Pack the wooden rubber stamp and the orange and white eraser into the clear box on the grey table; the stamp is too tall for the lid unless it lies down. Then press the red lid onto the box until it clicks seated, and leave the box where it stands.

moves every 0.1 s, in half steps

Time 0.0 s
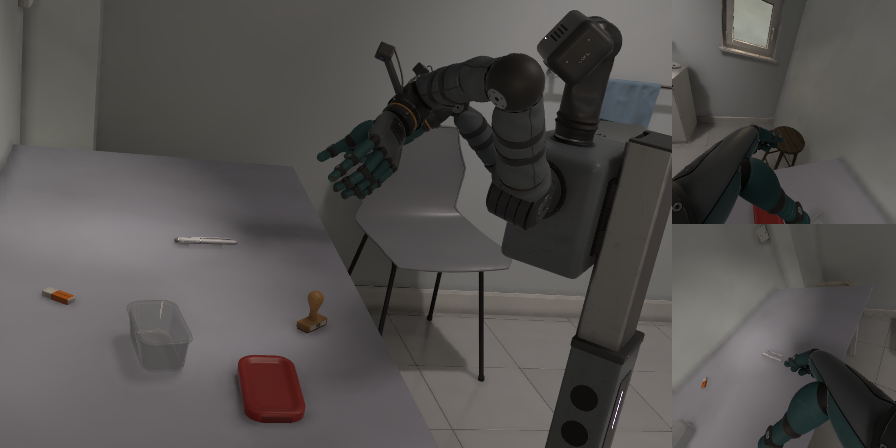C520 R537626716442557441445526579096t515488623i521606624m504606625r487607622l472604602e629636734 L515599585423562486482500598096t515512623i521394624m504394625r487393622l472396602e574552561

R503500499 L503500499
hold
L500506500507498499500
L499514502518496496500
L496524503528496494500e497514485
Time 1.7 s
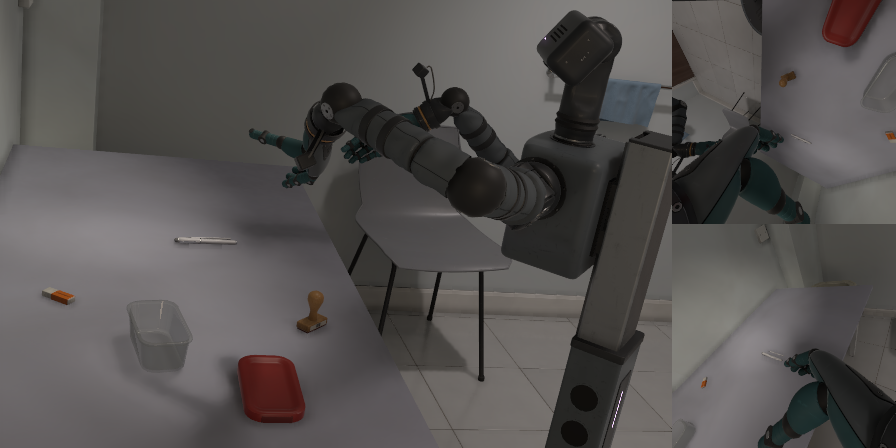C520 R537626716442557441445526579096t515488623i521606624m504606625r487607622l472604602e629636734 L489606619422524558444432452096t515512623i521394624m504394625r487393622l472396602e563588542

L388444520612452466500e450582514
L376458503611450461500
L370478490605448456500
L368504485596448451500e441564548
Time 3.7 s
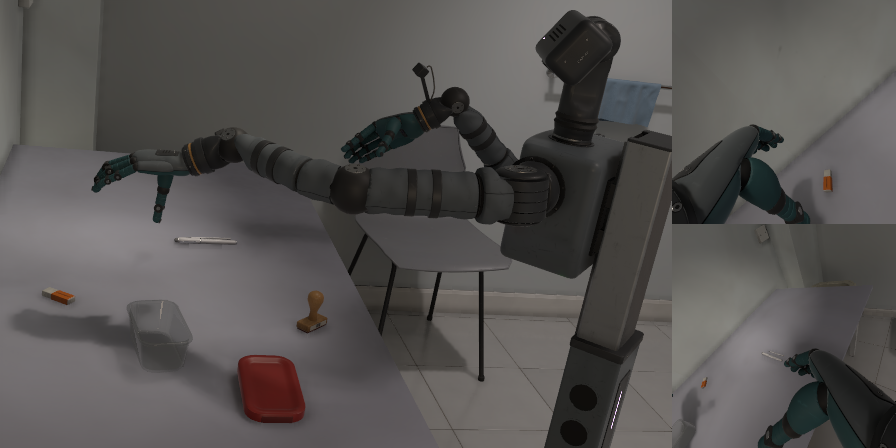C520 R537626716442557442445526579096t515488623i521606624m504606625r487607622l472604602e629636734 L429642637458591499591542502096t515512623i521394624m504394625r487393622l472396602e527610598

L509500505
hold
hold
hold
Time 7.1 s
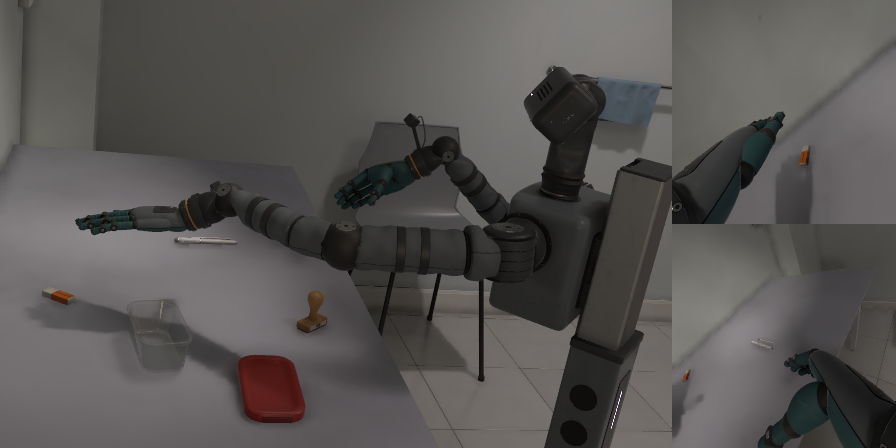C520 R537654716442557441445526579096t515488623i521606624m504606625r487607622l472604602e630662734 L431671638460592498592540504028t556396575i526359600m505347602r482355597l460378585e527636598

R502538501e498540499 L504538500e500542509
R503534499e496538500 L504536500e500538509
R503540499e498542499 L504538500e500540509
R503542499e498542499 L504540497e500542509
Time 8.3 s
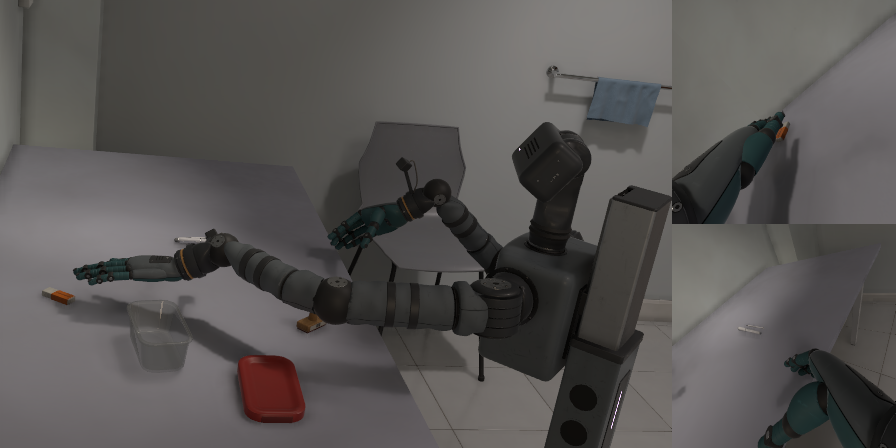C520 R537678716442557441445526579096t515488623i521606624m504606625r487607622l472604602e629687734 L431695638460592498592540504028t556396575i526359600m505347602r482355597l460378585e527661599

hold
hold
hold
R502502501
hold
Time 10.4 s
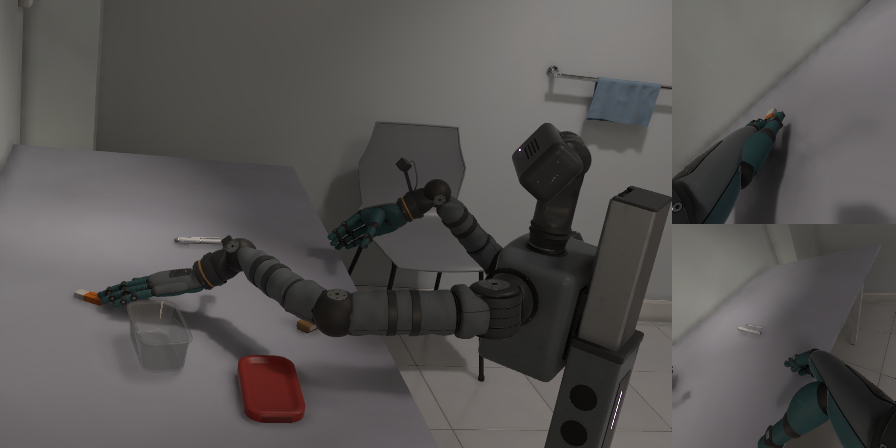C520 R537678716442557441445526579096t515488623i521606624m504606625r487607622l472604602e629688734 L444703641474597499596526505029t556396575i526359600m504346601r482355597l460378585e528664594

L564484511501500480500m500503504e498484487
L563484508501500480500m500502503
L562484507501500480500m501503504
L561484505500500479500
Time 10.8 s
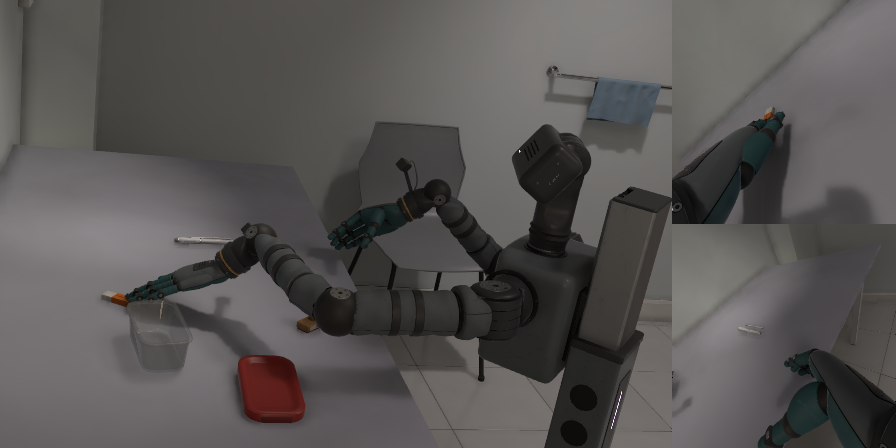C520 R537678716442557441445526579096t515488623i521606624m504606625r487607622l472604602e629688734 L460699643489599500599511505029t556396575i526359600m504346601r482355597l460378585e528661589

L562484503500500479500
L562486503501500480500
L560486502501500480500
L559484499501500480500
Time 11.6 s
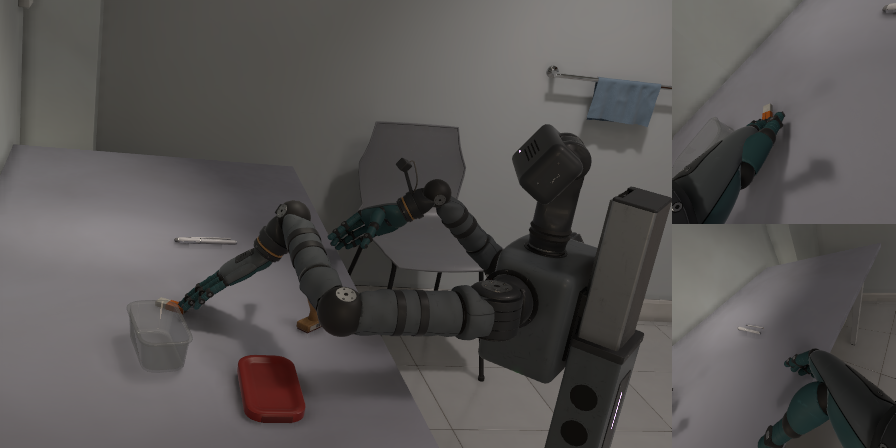C520 R537678716442557441445526579096t515488623i521606624m504606625r487607622l472604602e629688734 L484693643512599501599488505029t556396575i526359600m505347602r482355597l460378585e529658583

L527488496m499503504
L513486498
L507476499501500503500
L513462500502500510500m500501500
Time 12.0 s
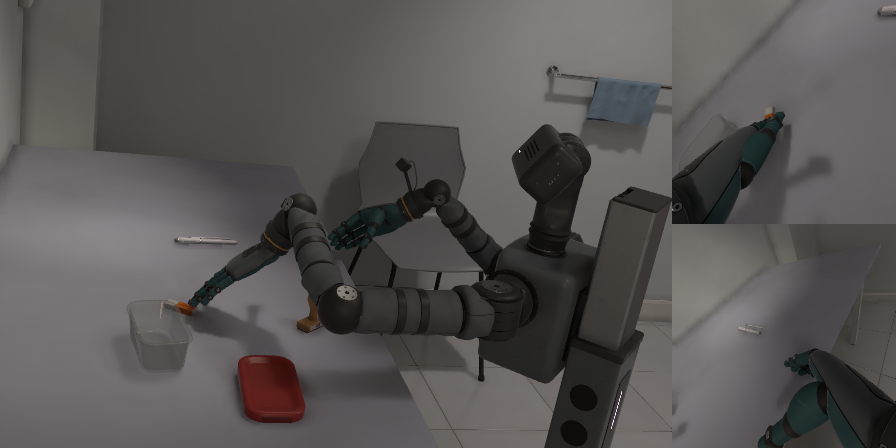C520 R537678716442557441445526579096t515488623i521606624m504606625r487607622l472604602e629688734 L488689643515599501599485505027t556396575i526359600m504349605r482355597l460378585e529657583

L520458501499500515500m500498497
L520464501500500518500m500497497e501482498
L515478501500500513500
L507490499m500499499
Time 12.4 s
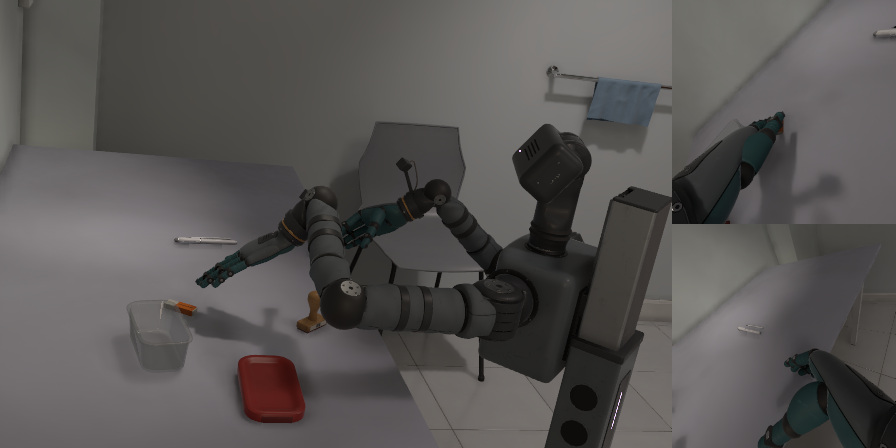C520 R537678716442557441445526579096t515488623i521606624m504606625r487607622l472604602e629688734 L491682643504600501600496505029t556396575i526359600m504347602r482355597l460378585e530654581

hold
hold
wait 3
L500500500
hold
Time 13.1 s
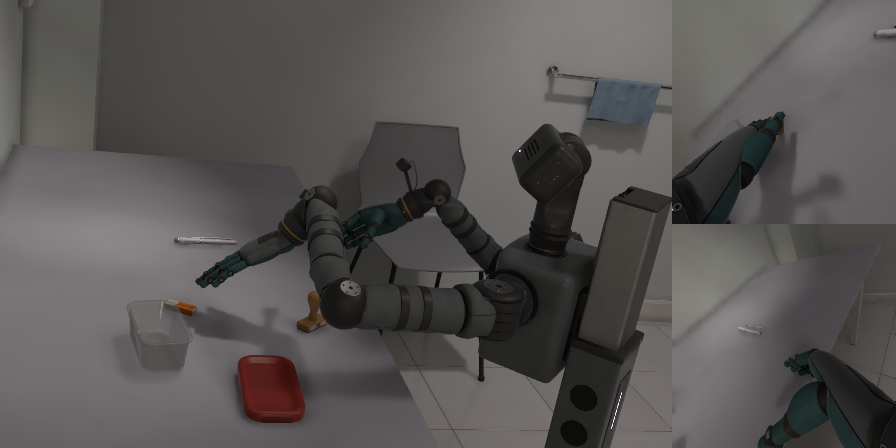C520 R537678716442557441445526579096t515488623i521606624m504606625r487607622l472604602e629688734 L491682643504600500600496505029t556396575i526359600m504346602r482355597l460378585e530654582

hold
Li500501500
Lt504502501i499503502m500502502
Lt520521513i496510509m500523517r500511510l500502502
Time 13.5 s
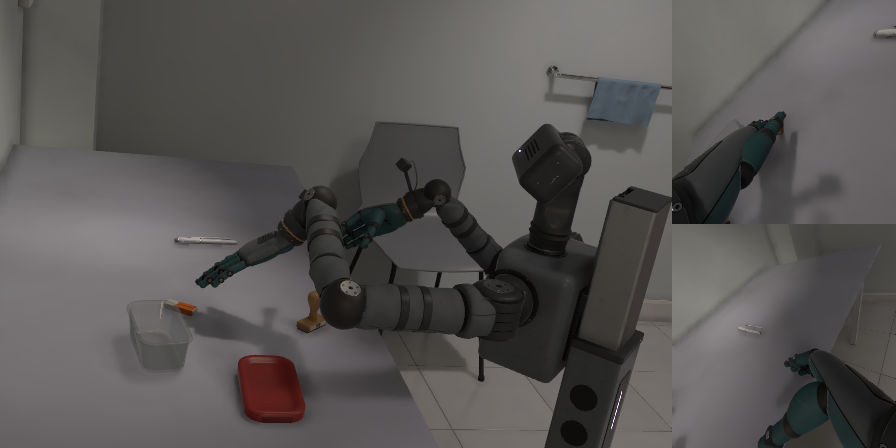C520 R537678716442557441445526579096t515488623i521606624m504606625r487607622l472604602e629688734 L491682643504600500600496505027t559398576i525364605m504349604r482356598l460378585e530654582

Lt520550532i492520515m500576519r502550523l503525517
Lt495577544i491525515m501600483r506591502l512565512
Lt451588536i494521510m502575453r507586463l517576480
Lt443566517m501530457r505547448l512551458
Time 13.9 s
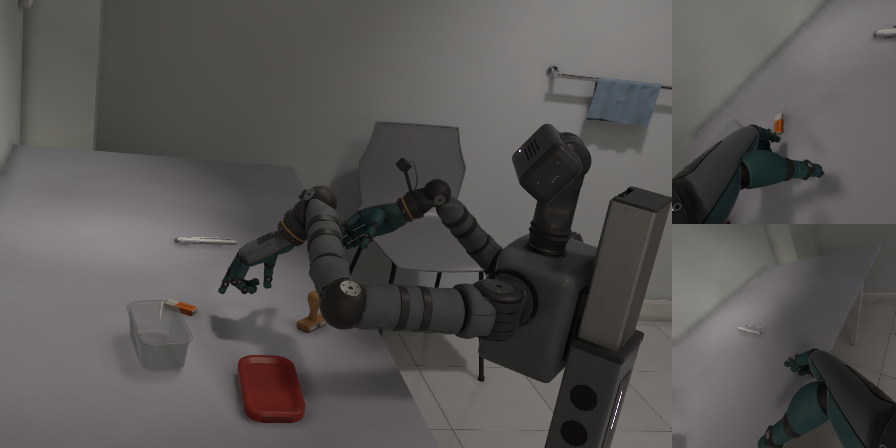C520 R537678716442557441445526579096t515488623i521606624m504606625r487607622l472604602e629688734 L491682643504600500600496505050t544488626i516392623m505455584r489456588l472457584e530654582

Lt464534502l509515465
Lt487515497m501501495l504500486
Lt493506498r500500496l501500496
Lt494498500i500504501r500500498
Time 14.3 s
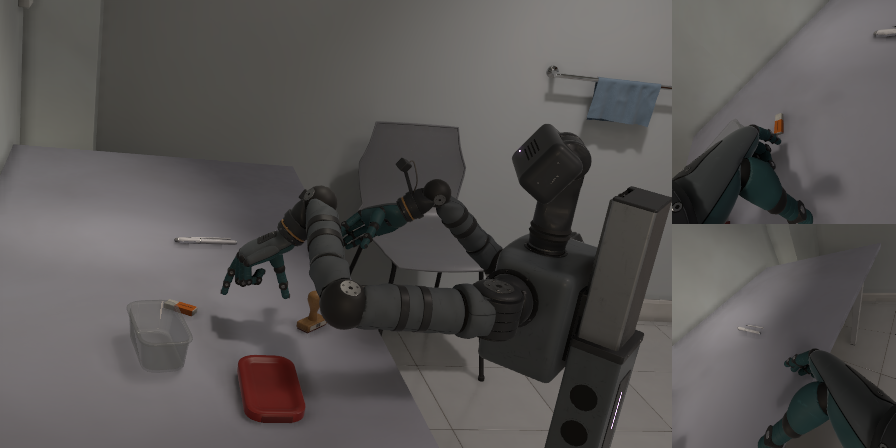C520 R537678716442557441445526579096t515488623i521606624m504606625r487607622l472604602e629688734 L491682643504600500600496505071t518511623i515395623m506457575r490460566l479461560e530654582

L495498502496504503500t496492501i500512502
L485498503492508503500t499492501
L471498507486512504500t500494500
L456496511481518506500t500496500
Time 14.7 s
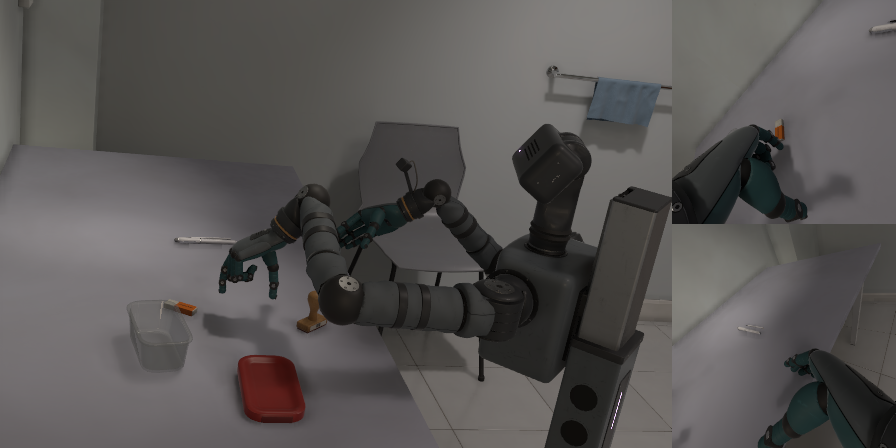C520 R537678716442557442445526579096t515488623i521606624m504606625r487607622l472604602e629688734 L486682644501600492600499498055t516502624i515406625m506457575r490460566l479461560e529654584

L447494511478520507500t500495501i500506501m500500499
L445496510476522508500t500499500i500501500m500499500
L445496510475524509500i500499500m499500500
L444496511475524509500m500500501
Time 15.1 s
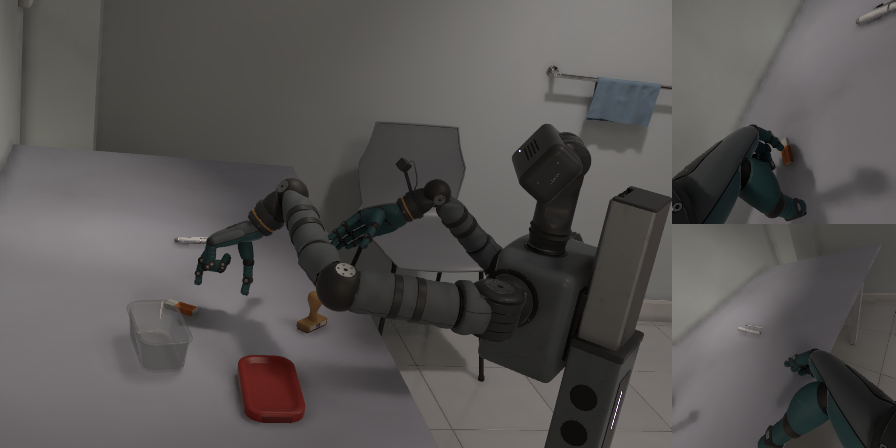C520 R537678716442557442445526579096t515488623i521606624m504606625r487607622l472604602e629688734 L473681645494596474598502481053t516500625i515407626m506456574r490460566l479461560e528652593

L445496510476522508500
L447498511477522509500
L458498507482518509500
L470496505486512506500m500500499
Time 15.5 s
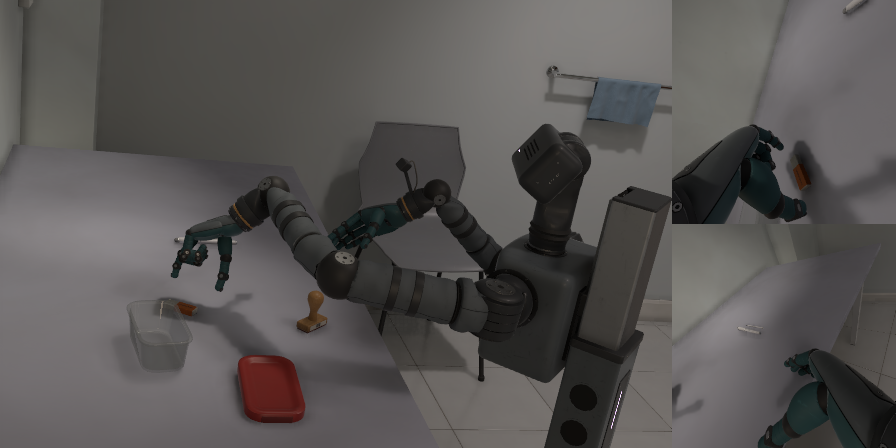C520 R537678716442557441445526579096t515488623i521606624m504606625r487607622l472604602e629688734 L462680647485591461594502467054t516500624i515407626m506456575r490460566l479461560e527650601

L486496502
L497498501499502502500
hold
hold
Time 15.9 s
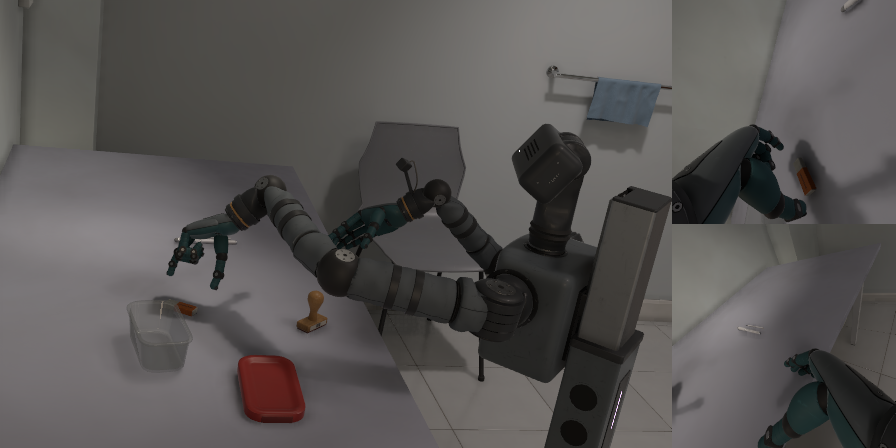C520 R537678716442557441445526579096t515488623i521606624m504606625r487607622l472604602e629688734 L460680647483590459594502466053t516500624i515407626m506456574r490460566l479461560e528650603

L498510495
L494522490
L490536484
L488546480
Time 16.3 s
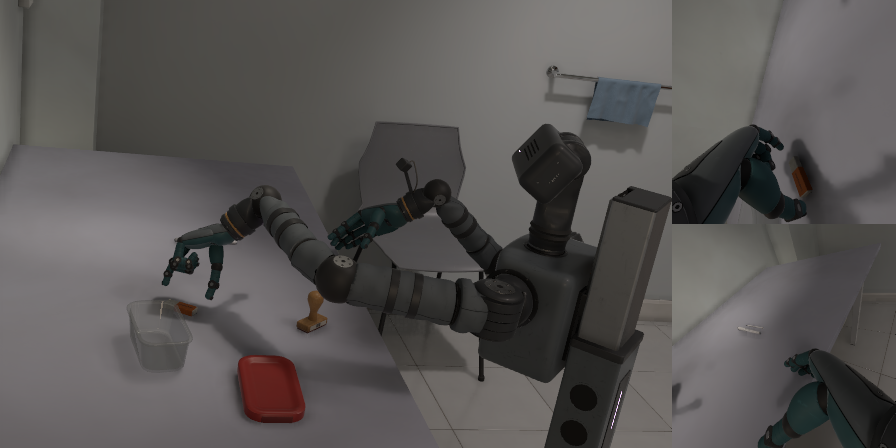C520 R537678716442557441445526579096t515488623i521606624m504606625r487607622l472604602e629688734 L458686645483590459594502466053t516500624i515407626m506456574r490460566l479461560e527652602

L490544481e498518490
Re503494499 L495534484e500510491
L499522488
L499514493
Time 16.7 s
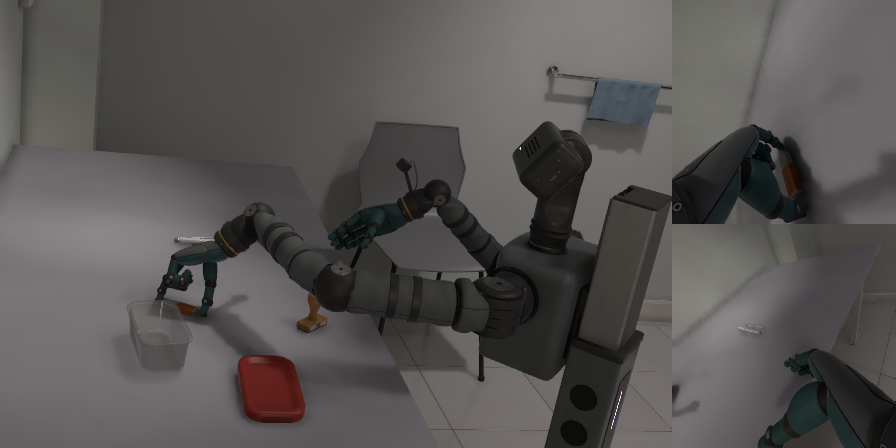C520 R537678716442557441445526579096t515488623i521606624m504606625r487607622l472604602e630687734 L457692642483590460594502465054t515501624i515407626m506456574r490460566l479461560e527655599

L500508496
Lt501498500
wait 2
Lt502495501i500502500
Lt502490501i500508500
Lt502486501i500512500
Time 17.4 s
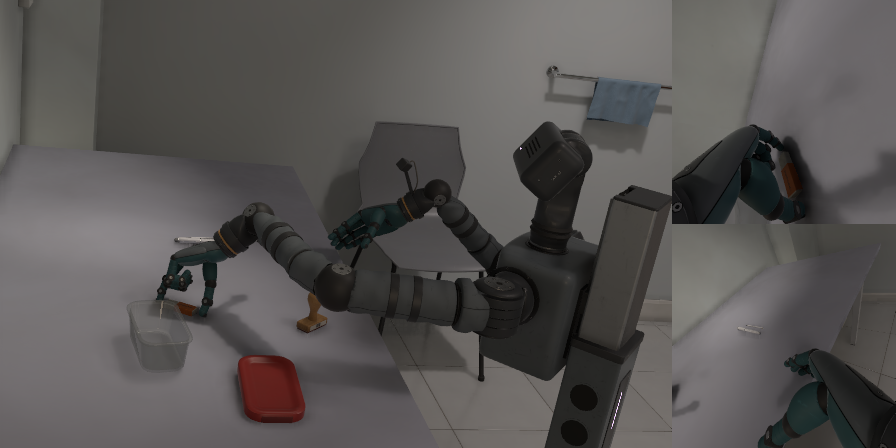C520 R537678716442557441445526579096t515488623i521606624m504606625r487607622l472604602e630687734 L457693642484590459594501466052t513500624i515409625m506456574r490460566l479461560e527655599

Li500512500
Lt502489500i500512500
Lt503490500i500505500
L502508496t503499500i501502500
Lt504495500i502506499m500500499r500500499l500500499
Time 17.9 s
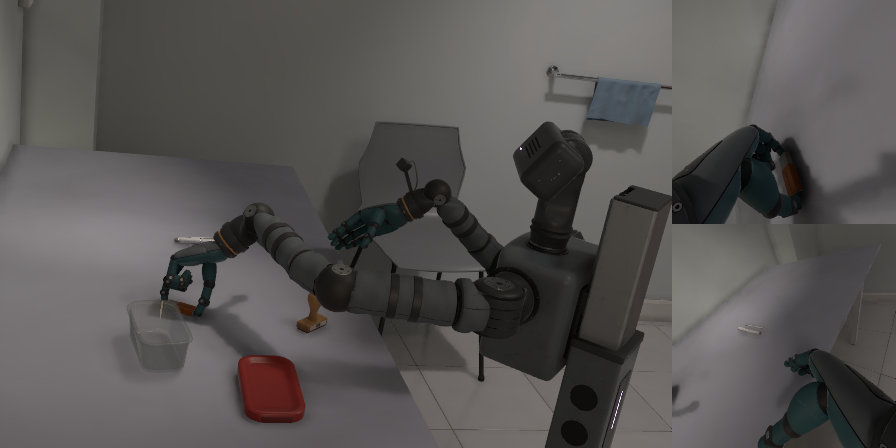C520 R537678716442557441445526579096t515488623i521606624m504606625r487607622l472604602e630687734 L457693642483590460594502465040t512492624i514419625m506456574r490460566l479461560e527655599

Lt504491500i502511499m500500497r500500497l501500497
Lt504489500m500500497
Lt504487500i501512499m500500497r500500497l501500497
L502504496m500500497r500500497
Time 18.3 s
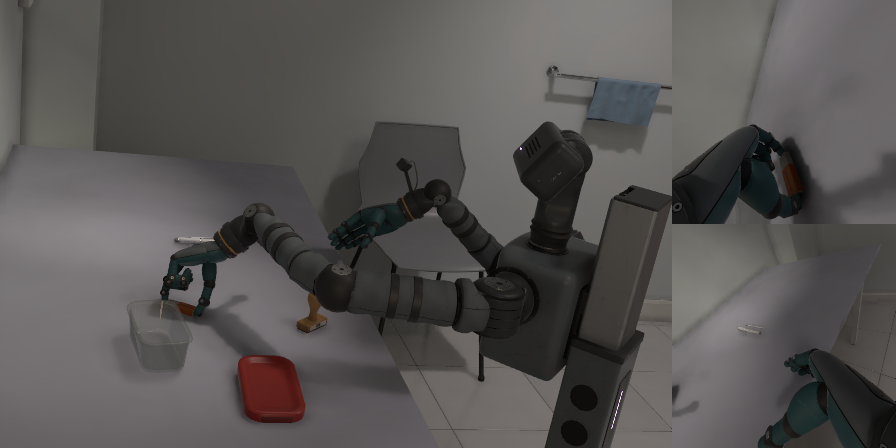C520 R537678716442557441445526579096t515488623i521606624m504606625r487607622l472604602e630687734 L456693642483590460594502465040t512493624i515420625m506456570r490460562l479461556e527655599

L502502496m500500497r500500497l500500498
L502494496m500500497r500500497l500500498
L502480496
L503458495500502500500t502487499m500500497r500499497l500499498
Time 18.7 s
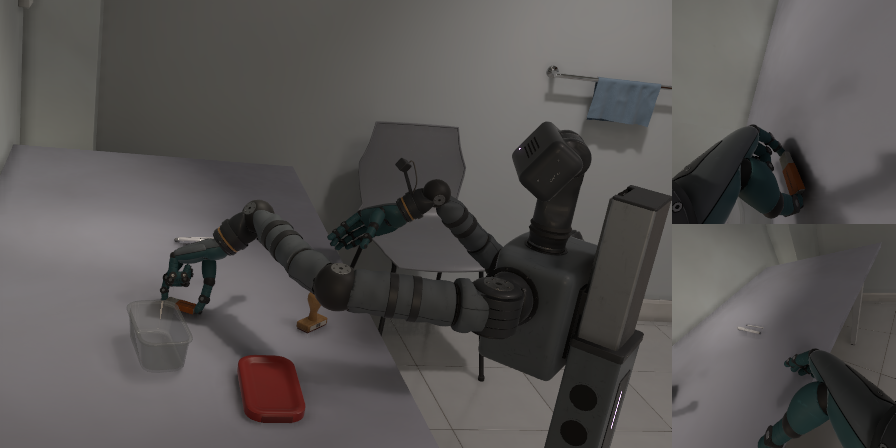C520 R537678716442557441445526579096t515488623i521606624m504606625r487607622l472604602e630687734 L456691642484590459594502466039t515492624i515420625m506456567r491460559l479461554e527654598

L502440488500506500500
L501436471502514501500t499487499i501512499m500500497l500499498
L500442457503524499500m500499498r499499499l500499499
L500452444501530498500
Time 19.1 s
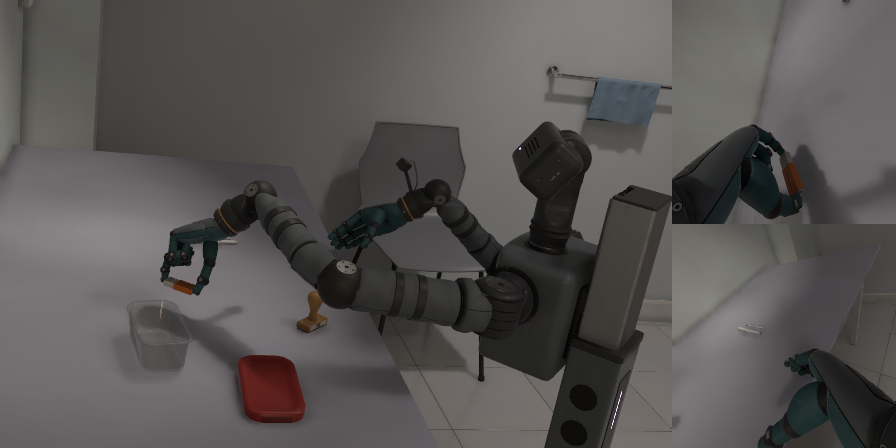C520 R537678716442557441445526579096t515488623i521606624m504606625r487607622l472604602e630687734 L456677635479590463588502453039t513492624i515420625m506456563r490459557l479459552e528650592

L499458436501534498500
L498466436504534497500r500498499l500499499
L498472436504534497500
L499480434501534498500
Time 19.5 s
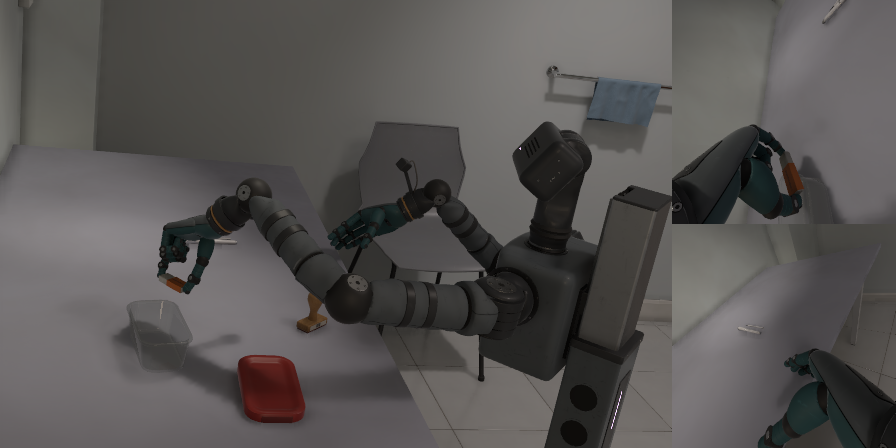C520 R537678716442557441445526579096t515488623i521606624m504606625r487607622l472604602e630687734 L455670621471591471573502432039t513492624i515420625m506455563r490457556l478458551e531650578

L499484434501534498500
L498490436502536496500
L498494436504536497500
L499502436503534499500
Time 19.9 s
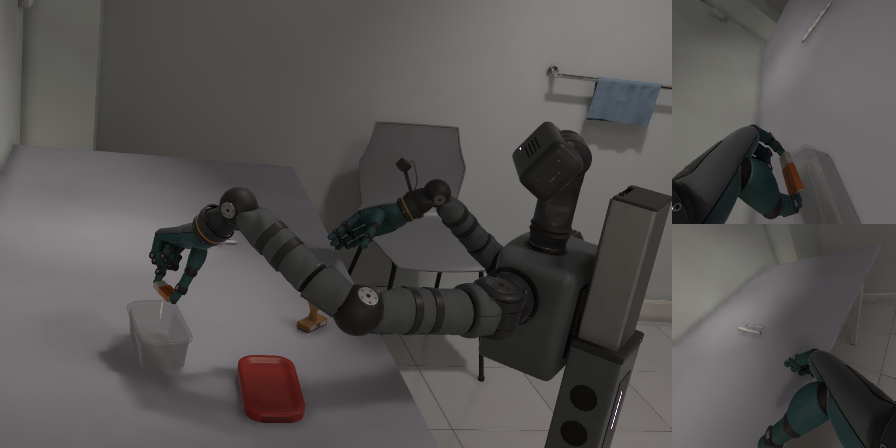C520 R537678716442557441445526579096t515488623i521606624m504606625r487607622l472604602e630687734 L453669606466592482553502415039t513492624i515420625m506455563r490457556l478458551e534650570

L499508438501532498500
L500508453501526498500
L501504471500518500500
L502500488
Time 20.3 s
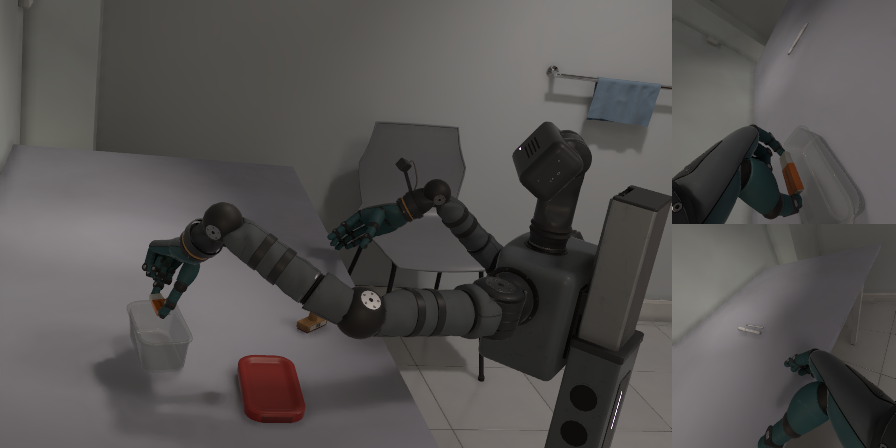C520 R537678716442557441445526579096t515488623i521606624m504606625r487607622l472604602e630687734 L453671598464593488538503407039t513492624i515420625m506455563r490457556l478458551e535650568

hold
L504500502498500499500
hold
L503498499
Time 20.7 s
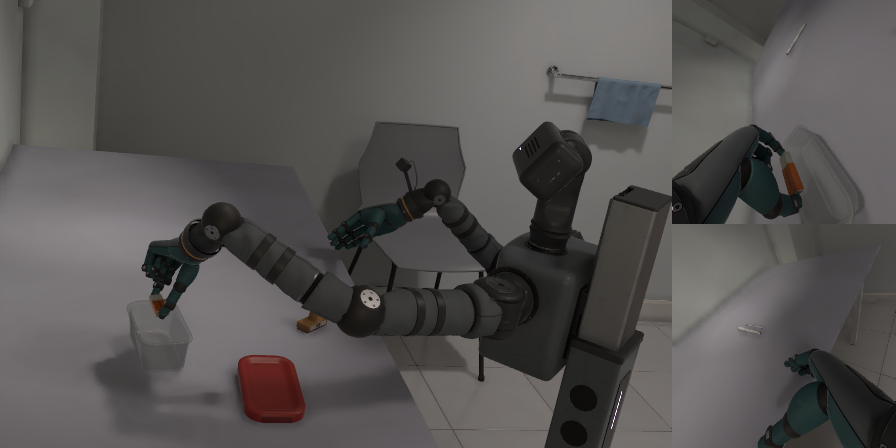C520 R537678716442557442445526579096t515488623i521606624m504606625r487607622l472604602e630687734 L453671597465593488537502407039t513492624i515420625m506455563r490457556l478458551e535650569

hold
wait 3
L504498502
L505498503
Lt499488500
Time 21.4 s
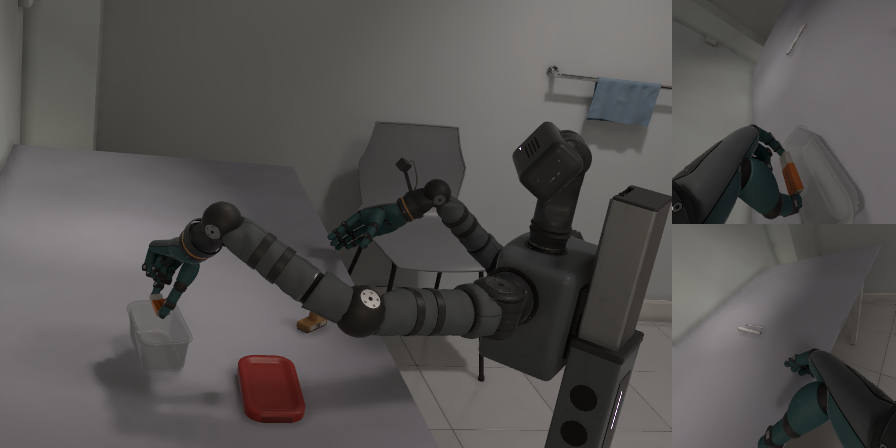C520 R537678716442557441445526579096t515488623i521606624m504606625r487607622l472604602e630687734 L453671598465593487537502407039t513492624i515420625m506455563r490457556l478458551e535650569

hold
hold
L503508499
L504520500
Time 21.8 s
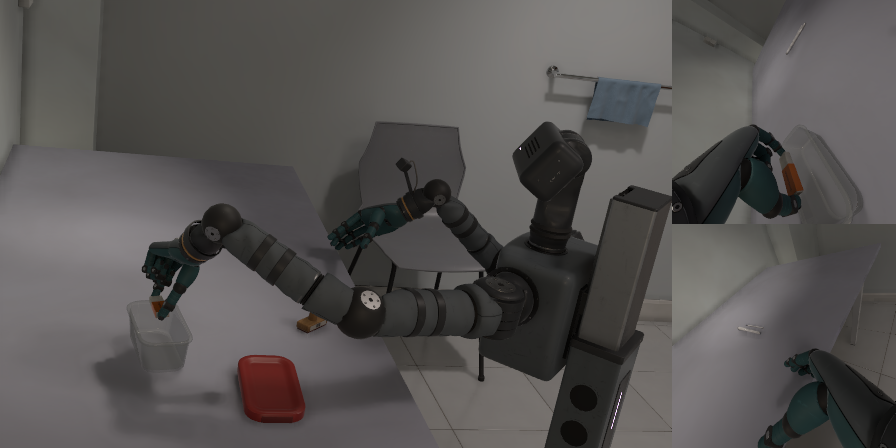C520 R537678716442557441445526579096t515488623i521606624m504606625r487607622l472604602e630687734 L453671598465593487537502407039t512492624i515420625m506455563r490457556l478458551e535651568

L505538498500502500500
L504550497t502487499
L502556496502502501500
L502554501
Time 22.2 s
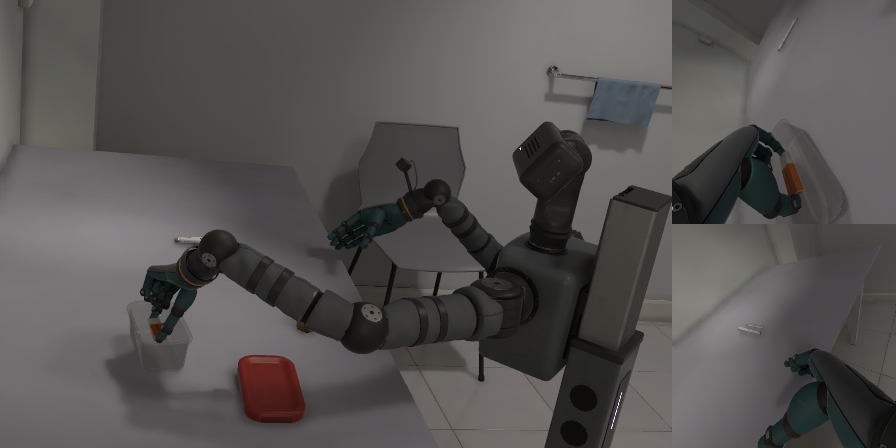C520 R537678716442557441445526579096t515488623i521606624m504606625r487607622l472604602e630687734 L453684597465593488536502407039t512492624i515420625m506455563r490457556l478458551e537655565

L502546501
L502534501
L503522499
L503512499
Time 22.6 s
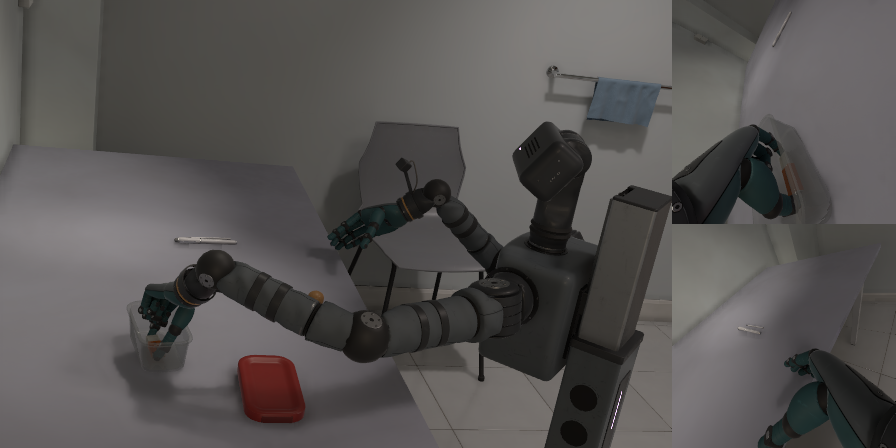C520 R537678716442557441445526579096t515488623i521606624m504606625r487607622l472604602e630687734 L453690597465593489536502407039t512492624i515420625m506455563r490457556l478458551e538658563

L502506501
L502500501
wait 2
Lt501494500i501506500
Lt501500500i500501500
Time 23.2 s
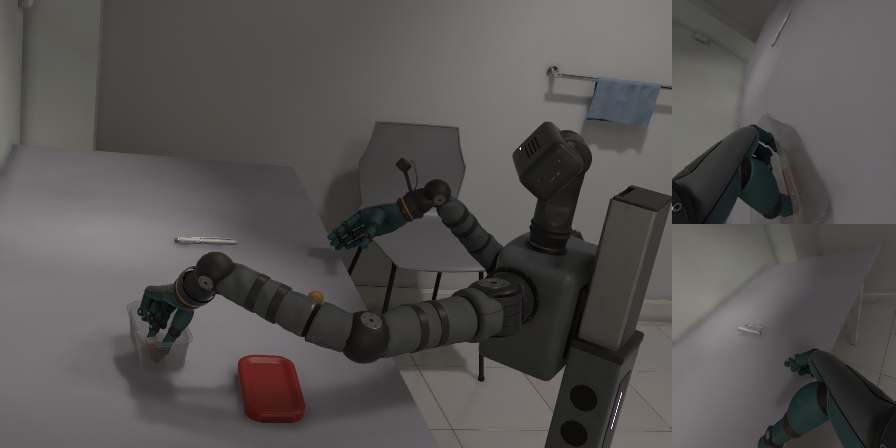C520 R537678716442557442445526579096t515488623i521606624m504606625r487607622l472604602e630687734 L452691597465593489536502407040t512492624i515420625m506455563r490457556l478458551e538658563

Lt500501500i500499500
Lt500501500i500499500
Lt500502500i500498500
Lt500503500i500497500
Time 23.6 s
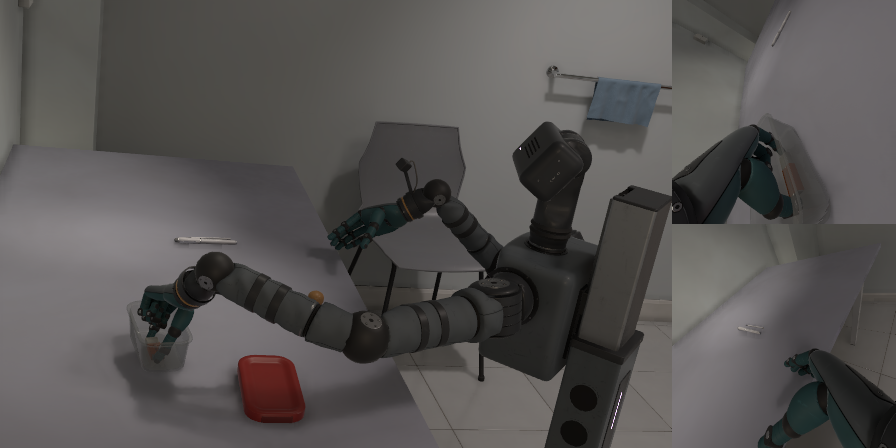C520 R537678716442557442445526579096t515488623i521606624m504606625r487607622l472604602e630687734 L452691597465593489536502407043t513494624i515418626m506455563r490457556l478458551e538658563

Lt501506500i500491500m500501504r500501504l500501503
Lt501504500m500501507
Lt501501500m500501507r500503504l501502506
Lt501499500m500500506r500501505
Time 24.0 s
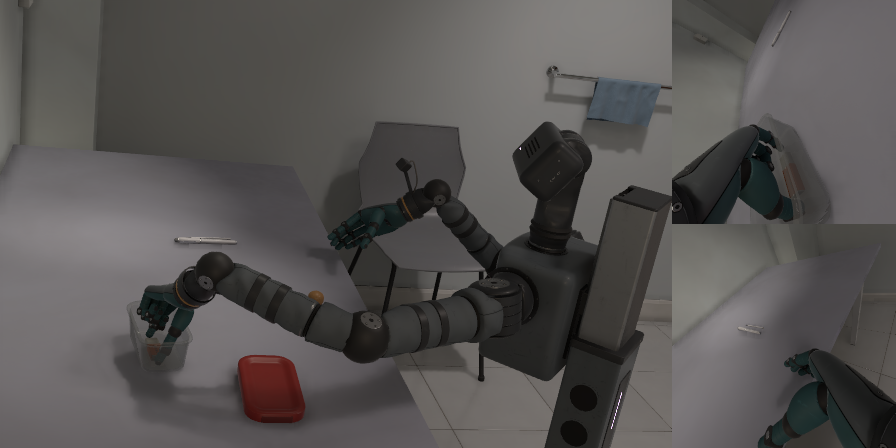C520 R537678716442557441445526579096t515488623i521606624m504606625r487607622l472604602e630687734 L452691597465593489536502407051t514499624i515409626m506457570r490459560l478460555e538658563

L504492500m500500504r500501505l500500503
L504478500r500499503l500500502
L503456499r500500502l500500502
L504438502497502501500m500500501
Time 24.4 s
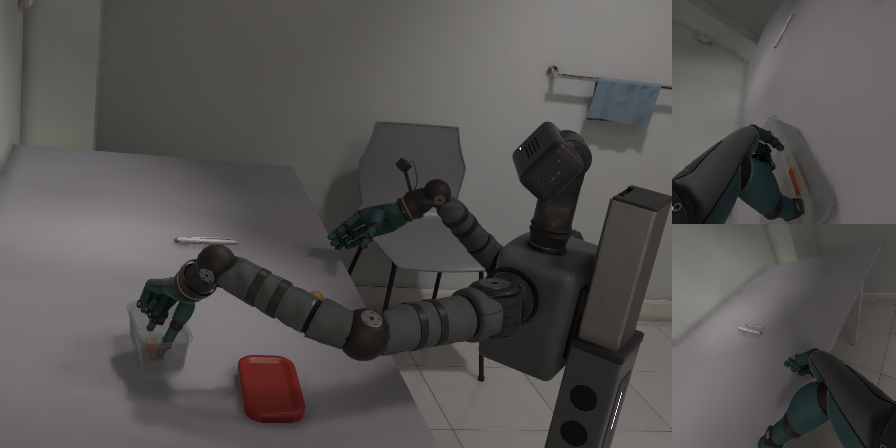C520 R537678716442557441445526579096t515488623i521606624m504606625r487607622l472604602e630687734 L453686597464593489536502407050t514498624i515409626m506457573r490459565l478461559e537657564

L512432507496506503500
L527442512497514505500r500500501
L543458518494522508500
L555472524493528510500
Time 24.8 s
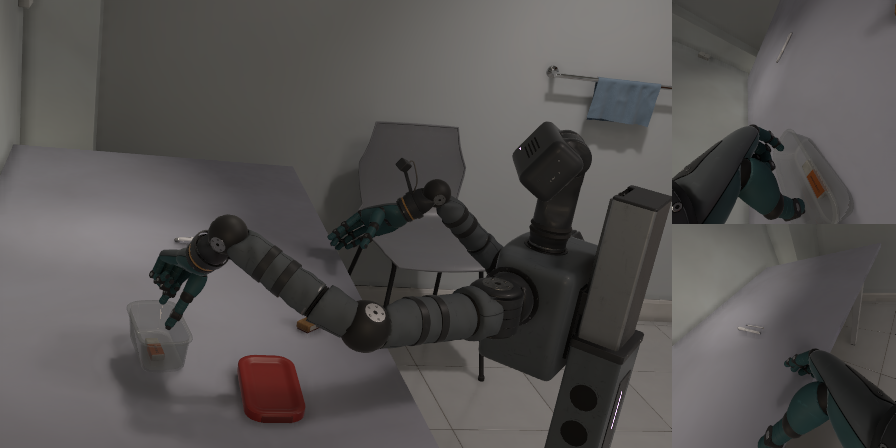C520 R537678716442557441445526579096t515488623i521606624m504606625r487607622l472604602e630687734 L456675599461591489529501404050t514498624i515409626m506457574r490460566l478460559e538654563

L560480527492532511500
L562482528492534511500
L562482528492536511500
L562484528490536511500
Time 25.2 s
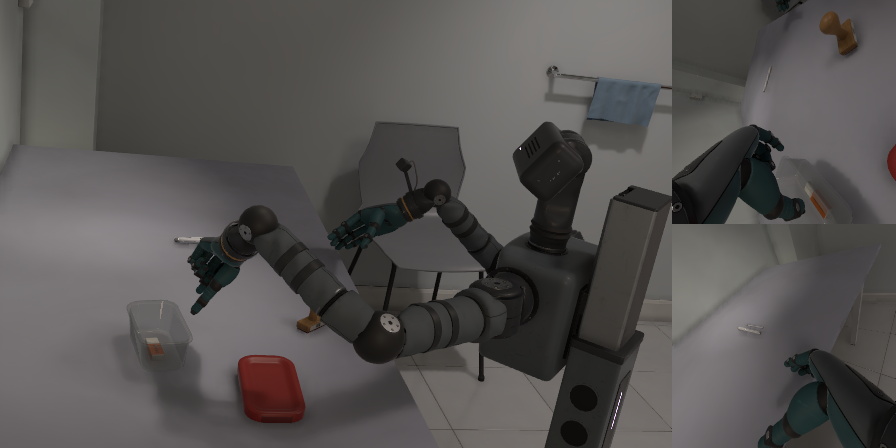C520 R537678716442557441445526579096t515488623i521606624m504606625r487607622l472604602e630687734 L470670606449586495501495400050t514498624i515409626m506457574r490460566l478460559e543654556

L562486528491534509500
L560490527493534510500
L560492527492534511500
L560494527492534511500
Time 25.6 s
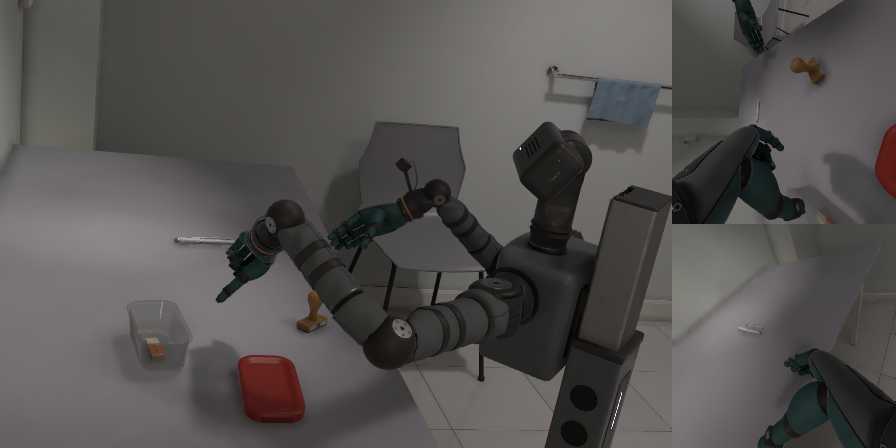C520 R537678716442557441445526579096t515488623i521606624m504606625r487607622l472604602e630687734 L483667612442581503476487404050t514498624i515409626m506457574r490460566l478460559e547654552

L560496527492534511500
L560496527492534511500
L560496527491534509500
L560496527491534509500
